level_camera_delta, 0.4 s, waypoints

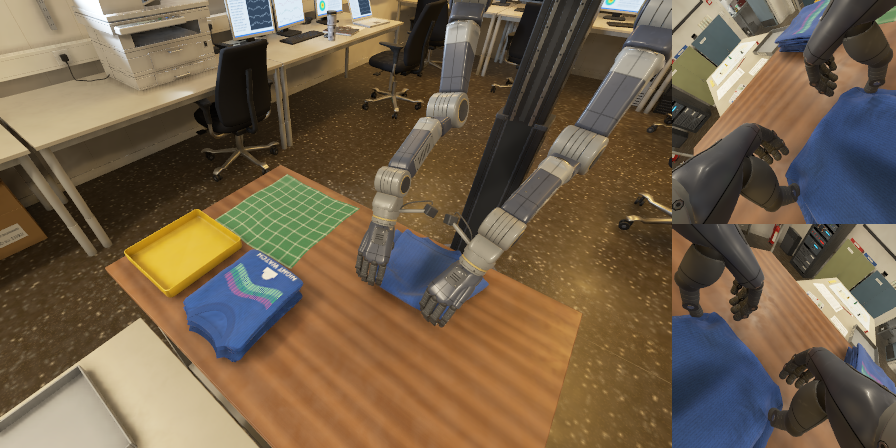R 119 669 543, 2 100 6, -34 7 -94, 44, tips 15 18 124, 21 76 125, 4 76 125, -12 77 122, -28 79 110. L 246 668 441, 6 100 4, 84 -7 53, 43, tips 15 -18 124, 21 -76 125, 4 -76 125, -12 -77 122, -28 -79 109. Base. Camera 1514, 1 68 73, 100 -1 0

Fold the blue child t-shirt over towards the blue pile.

R508447513491500503501t500500500i500500500m500500500r500500500l500500500 L512447509495500508501t500500500i500500500m500500500r500500500l500500500 B500500500
